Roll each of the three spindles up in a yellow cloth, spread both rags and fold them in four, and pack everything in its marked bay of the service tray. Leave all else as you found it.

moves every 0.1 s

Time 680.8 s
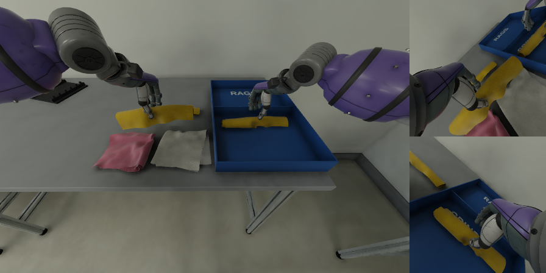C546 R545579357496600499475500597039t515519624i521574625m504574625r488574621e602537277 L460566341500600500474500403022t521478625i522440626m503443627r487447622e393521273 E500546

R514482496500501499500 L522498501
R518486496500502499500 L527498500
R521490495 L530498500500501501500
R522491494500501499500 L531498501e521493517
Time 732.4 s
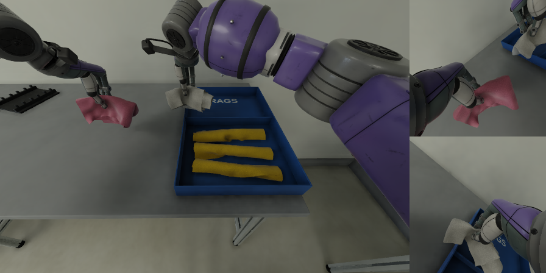C546 R481563365500600502487498599002t515532625i520550625m504550626r487547622e548526300 L424562344500600501494501400002t514468625i521450625m504451626r487452622e381530258 E500546

B524465500
B522467500
B520470499
B517475499
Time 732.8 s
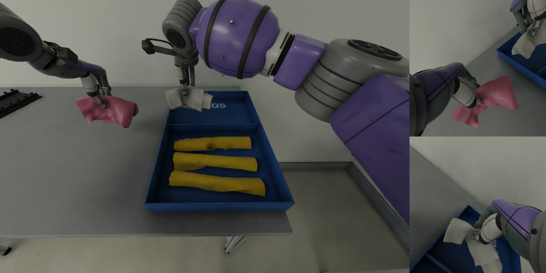C546 R481563365500600502487498599002t515532625i520550625m504550626r487547622e548526300 L424562344500600501494501400002t514468625i521450625m504451626r487452622e381530258 E500546

B514480500
B510485500
B506490500
hold
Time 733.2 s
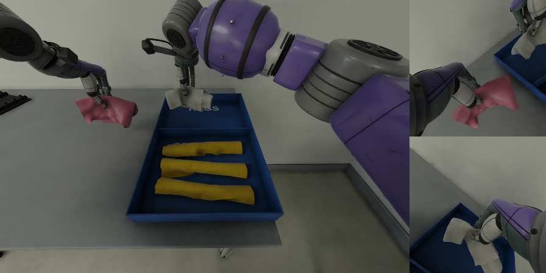C546 R481563365500600502487498599002t515532625i520550625m504550626r487547622e548526300 L424562344500600501494501400002t514468625i521450625m504451626r487452622e381530258 E500546

hold
hold
hold
hold
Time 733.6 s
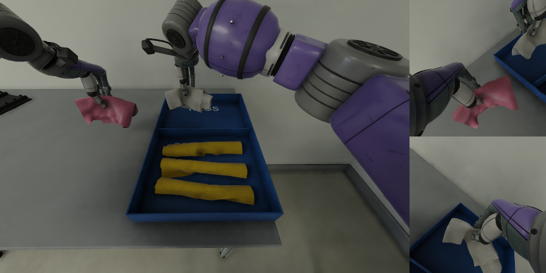C546 R481563365500600502487498599002t515532625i520550625m504550626r487547622e548526300 L424562344500600501494501400002t514468625i521450625m504451626r487452622e382530259 E500546

hold
hold
hold
hold
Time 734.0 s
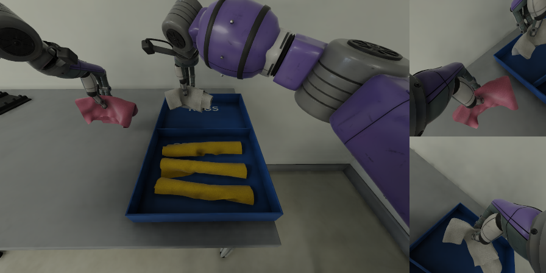C546 R481563365500600502487498599002t515532625i520550625m504550626r487547622e548526300 L424562344500600501494501400002t514468625i521450625m504451626r487452622e381530259 E500546

R500500500
hold
hold
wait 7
R500503501501500500500
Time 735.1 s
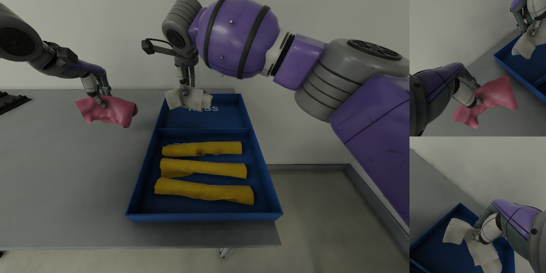C546 R481563365500600502487498599002t515532625i520550625m504550626r487547622e548526300 L424562344500600501494501400002t514468625i521450625m504451626r487452622e381530259 E500546

R499506503
R499510505502500500500
R499511507503500501500
R499513507503500501500
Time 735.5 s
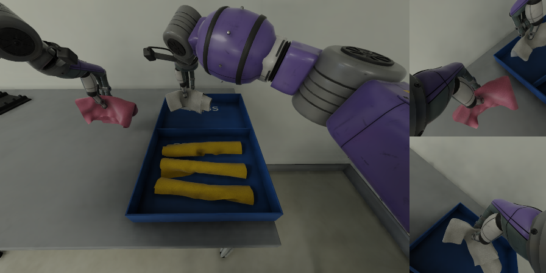C546 R480567367499600505487495599002t515532625i520550625m504550626r487547622e548528300 L424562344500600501494501400002t514468625i521450625m504451626r487452622e381530259 E500546

R499514507503500501500
R498514506504499500500
R499513506504499500500
R499515504
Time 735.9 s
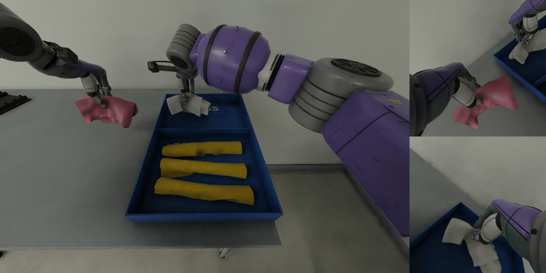C546 R480573370499600510486490599002t515532625i520550625m504550626r487547622e548532300 L424562344500600501494501400002t514468625i521450625m504451626r487452622e381530259 E500546

R500514502
R500514498
R500512494499500500500
R500509491498500500500
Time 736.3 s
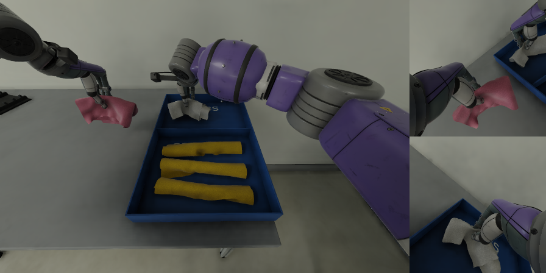C546 R480578370499600510486490599002t515532625i520550625m504550626r487547622e548535300 L424562344500600501494501400002t514468625i521450625m504451626r487452622e381530259 E500546

R500507488497500500500
R500507487497500500500e505500500
R499508488497500500500
R500508495497500499500
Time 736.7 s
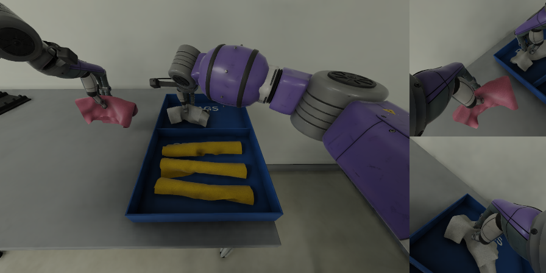C546 R480582364499600506486494599002t515532625i520550625m504550626r487547622e550536300 L424562344500600501494501400002t514468625i521450625m504451626r487452622e381530259 E500546

R500511502497500499500
R500512508497500500500
R500512509498500500500
R500512506
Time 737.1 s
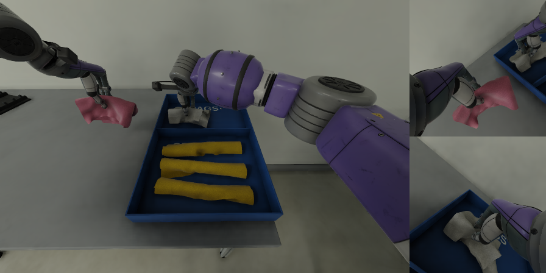C546 R480586366499600502486498599002t515532625i520550625m504550626r487547622e547538300 L424562344500600501494501400002t514468625i521450625m504451626r487452622e381530259 E500546

R500513503
R500513501500500500500i500489496
R500511499
hold
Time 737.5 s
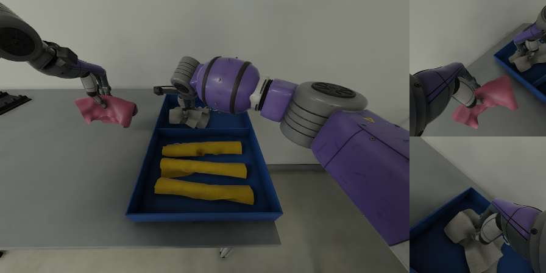C546 R479590367499600502486498599003t515532625i521550626m504550625r487547622e547540300 L424562344500600501494501400002t514468625i521450625m504451626r487452622e381530259 E500546

R501508500
hold
hold
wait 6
R501505500t502516495i499491496m500496498r500501500
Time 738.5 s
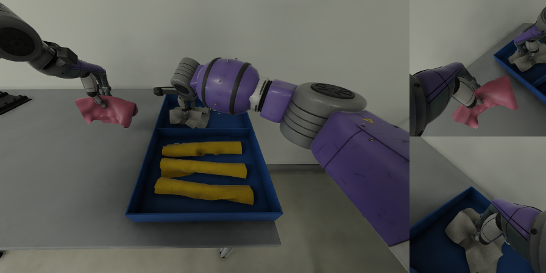C546 R479590367499600502486498599003t515532625i521550625m504550626r487547622e546541300 L424562344500600501494501400002t514468625i521450625m504451626r487452622e381530259 E500546

Rt501502499i500507501m499510501r498514502
R501504500t500481501i501530502m499528502r498533502
Rt500469500i500540500m500539500r498538500
Rt500466500m501529499r501532498
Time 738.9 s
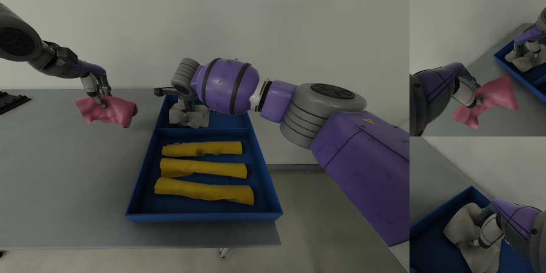C546 R480591367500600502486498599055t515511625i521582627m504581627r485582624e547541300 L424562344500600501494501400002t514468625i521450625m504451626r487452622e381530259 E500546

Rt500474497i499523496m501522497r502517498
Rt500488498i499510497m501514497r502508498
R500501500t500498499i500503499m500511498r501503499
Rt500505501i500498501m500503500
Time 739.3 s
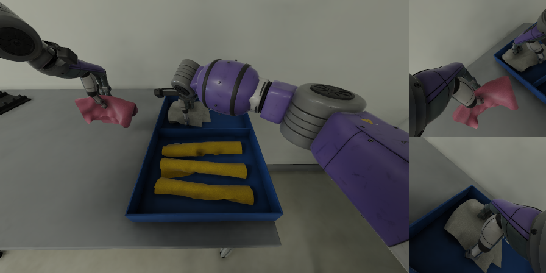C546 R480591367500600502486498599086t515496623i521596624m504599624r487594621e547541299 L424562344500600501494501400002t514468625i521450625m504451626r487452622e381530259 E500546

Rm500497501
Rm500495502
Rt500505501i500496501m500498501r500495500
Rt500509501i500494501m500498501
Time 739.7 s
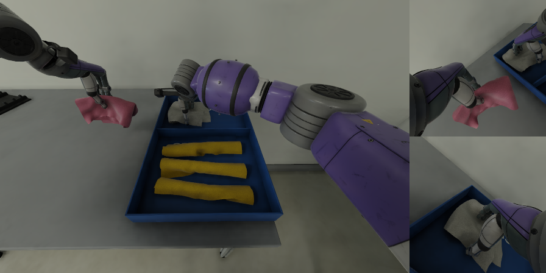C546 R480591367500600502486498599077t515501625i521592626m504596625r487591621e547541299 L424562344500600501494501400002t514468625i521450625m504451626r487452622e381530259 E500546

Rt500514500i500492500m500496500
Rt500512500i500493500
Ri500495500m500496500r500498500
Rt500504500i500495500m500494500r500494500
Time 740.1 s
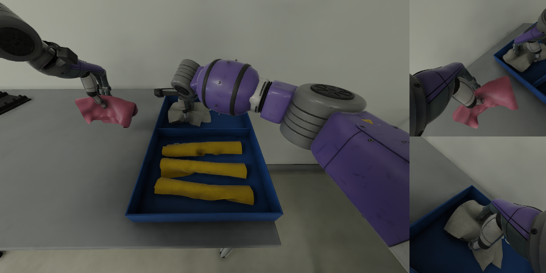C546 R480591367500600502486498599059t515514625i521584626m504592625r487588621e547541299 L424562344500600501494501400002t514468625i521450625m504451626r487452622e381530259 E500546

Rt500501500r500493500
Rt500499499m500495500r500493500
Rt500499499i500498499m500496500r500494500
Rm500496500
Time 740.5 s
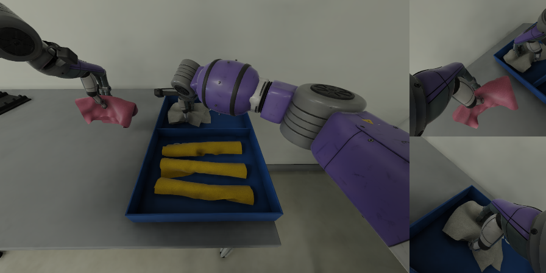C546 R480591367500600502486498599055t515514624i521581626m504587625r487580621e547541299 L424562344500600501494501400002t514468625i521450625m504451626r487452622e381530259 E500546

Ri500499500r500497500
Ri500499500m500497500r500498500
Rr500498500
hold
hold
Rr500499500
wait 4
R499501500
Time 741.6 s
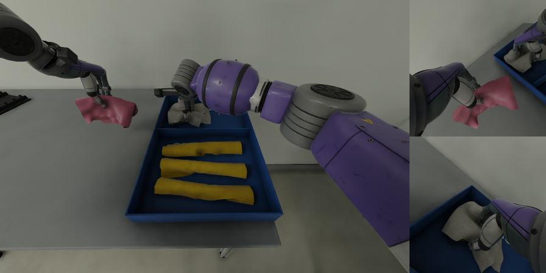C546 R480591367500600502486498599052t515514624i521579625m504584625r488576622e547541299 L424562344500600501494501400002t514468625i521450625m504451626r487452622e381530259 E500546

hold
hold
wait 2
R500496499
R500491499
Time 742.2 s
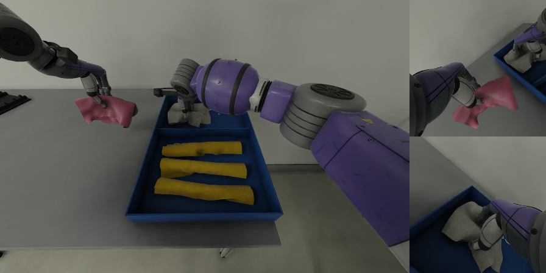C546 R479591367500600502486498599052t515514624i521579625m504584625r488576622e546541299 L424562344500600501494501400002t514468625i521450625m504451626r487452622e381530259 E500546

R500487500
R500487500t500494500i500507500m500502500r500511500
R499486500t500488500i500513500m500508500r500513501
R500488500t500487500i500513500m500510500r500514500e500490501
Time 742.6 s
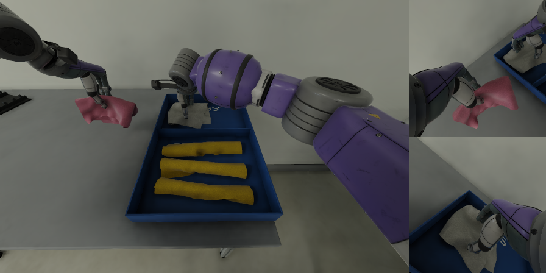C546 R479585367500600502486498599067t515506624i521588625m504588625r487587622e547538300 L424562344500600501494501400002t514468625i521451625m504451626r487452622e381530259 E500546

R500493499r500509500
hold
R500500500
hold
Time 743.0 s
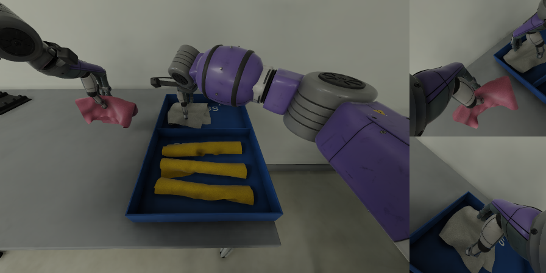C546 R479584367500600502486498599078t515500624i521593625m504594625r487593622e547536300 L424562344500600501494501400002t514468625i521451625m504451626r487452622e381530259 E500546

hold
R501493500t500505500i500496500m500497500r500498500 L501500501
R502486500t500507500i500494500m500495500r500496500 L503500502
R506479499t500507500i500494500m500495500 L507500503
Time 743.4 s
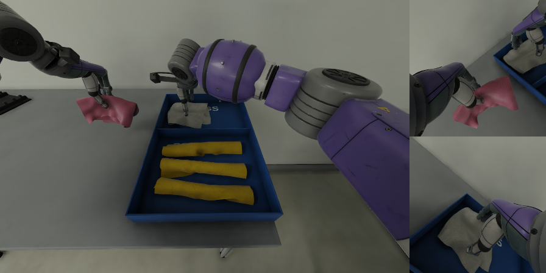C546 R480580367500600502486498599069t515505624i521588625m504590625r487591622e547535300 L425562345500600501494501400002t514468625i521451625m504451626r487452622e382530259 E500546

R511477498t500505500i500495500m500495500r500496500 L511500504
R518478496t500501500i500499500m500499500r500495500 L517499506
R523483494499501500500t500506500i500497500m500499500 L521500507
R527487493t500501500i500499500m500498500r500499500 L524500508
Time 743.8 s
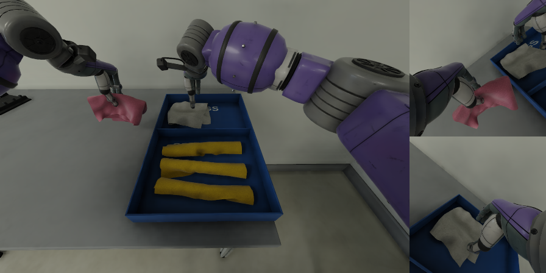C546 R487572365500600502487498599063t515508624i521586625m504587625r488586622e554531300 L431562347500600501494501400002t514468625i521451625m504451626r487452622e385531264 E500546

R529488492499501500500t500505500i500497500r500499500e530493495 L526500508501499500500
R530490491499501500500t500499500i501500500m500497500e530493494 L527500508
R531490491e528494494 L527500508501500500500
R531490491499501500500i500501500 L527500508
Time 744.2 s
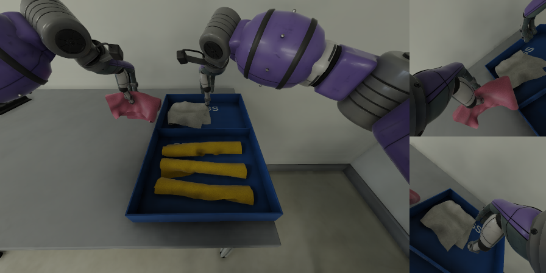C546 R501567361500600501488499599059t515510624i521584625m504584625r488585622e567529297 L444562351500600502495502400002t514468625i521451625m504451626r487452622e390530271 E500546

R531489491 L527500508
R531489492499501500500 L527500509501500500500
R531490492499502499500 L526500509e518496517
R530491491 L526500508e518495516
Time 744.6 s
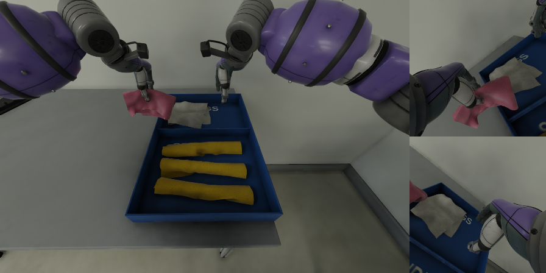C546 R514563357500600501490499600059t515510624i521584625m504584625r488585622e578528293 L455562355500600503495503400002t514468625i521451625m504451626r487452622e397531279 E500546

R530490491 L527500508501500500500
R530492491499501500500 L528501508
R529492491 L529500508501500500500
R528495490500502500500 L529500508
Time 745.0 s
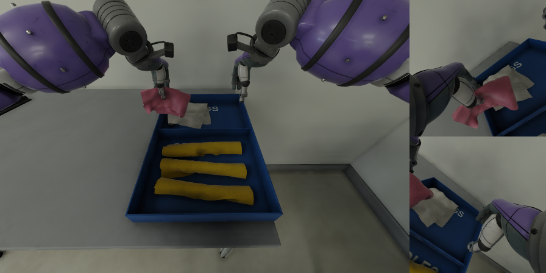C546 R526559353500600500492500600059t515510624i521584625m504584625r488585622e589527288 L467562358500600504495504400002t514468625i521451625m504451626r487452622e406530286 E500546

R528496488 L530500507501500500500
R527498488499502500500e522496483 L532501507
R527498488e521497483 L533501507501500500500e525496513
R527498488500502500500e519500483 L533501507501500500500
